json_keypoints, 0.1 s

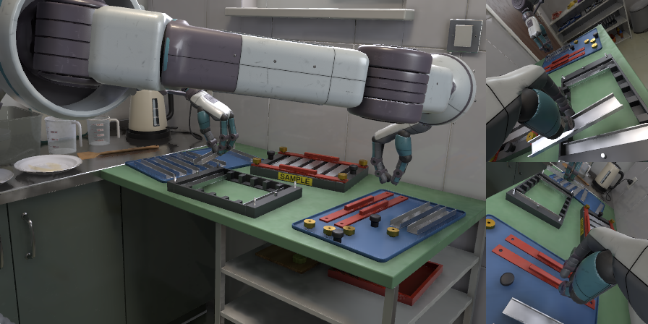R 829 -340 101, -1 -4 -100, 0 100 -4, 7, tips 21 44 153, 30 71 155, 6 72 154. L 669 121 109, 6 -10 -99, -32 94 -12, 0, tips 22 -49 153, 30 -66 154, 6 -67 154. Base. Camera -315 -945 477, 69 67 -27, 71 -71 2
{"right": {"points": [829.7, -335.0, 221.1, 829.1, -353.3, 101.7, 829.0, -326.6, 100.7], "thumb": [21.4, 44.3, 152.9], "index": [29.7, 71.3, 154.5], "middle": [6.1, 71.5, 154.3]}, "left": {"points": [661.6, 134.0, 228.5, 665.6, 130.9, 108.1, 671.9, 112.1, 110.5], "thumb": [21.6, -49.2, 152.6], "index": [30.0, -66.3, 154.3], "middle": [5.8, -66.9, 154.3]}, "base": [0.0, 0.0, 0.000]}

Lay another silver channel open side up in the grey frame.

{"right": {"points": [845.5, -366.9, 207.4, 845.6, -387.0, 88.4, 845.8, -360.2, 86.9], "thumb": [21.6, 44.0, 153.3], "index": [29.6, 71.2, 154.5], "middle": [6.2, 71.0, 154.6]}, "left": {"points": [639.5, 110.3, 222.1, 644.2, 104.2, 101.9, 647.3, 84.7, 104.7], "thumb": [23.4, -65.2, 146.8], "index": [29.0, -56.3, 150.2], "middle": [6.4, -62.5, 151.9]}, "base": [-0.1, 0.1, 0.000]}
